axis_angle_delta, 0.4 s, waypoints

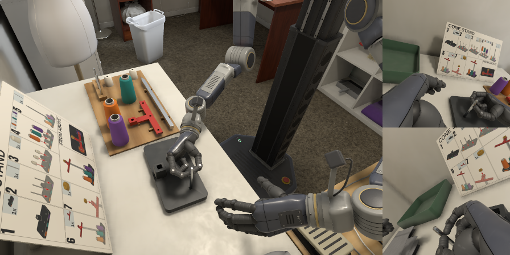R 602 160 85, 20 95 -22, 98 -21 -1, 0, tips 21 36 107, 20 54 108, 7 45 63, -10 43 56, -22 42 51. L 573 298 170, -9 -82 -57, -99 11 0, 96, tips 15 12 123, 21 -106 124, 4 -106 125, -13 -107 122, -28 -104 102. Base. Camera 843 442 663, -44 -53 -72, -79 61 3

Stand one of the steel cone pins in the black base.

right position: 0.0 -0.1 -1.1; rotation: -0.63 0.76 0.14 0.3; gripper: 0.0; thumb: -0.1 2.0 -1.4; index: 0.3 -1.7 -1.3; middle: 0.0 0.0 0.0; ring: 0.0 0.0 0.0; little: 0.0 0.0 0.0
left position: 0.0 0.0 0.0
base: 0.0 0.0 0.0
